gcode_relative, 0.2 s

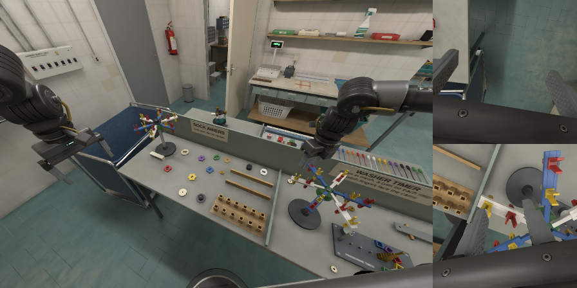R 458 -410 1174, 0 0 -100, 13 -99 0, 44. L 448 353 1270, 0 0 -100, -81 59 0, 110. Base. Camera 131 -9 1626, 72 -7 -69, -10 -99 0

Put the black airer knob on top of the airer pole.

T1 G91 G1 X6.2 Y54.9 Z0.2 A-0.1 B0.4 C7.9 S44.1
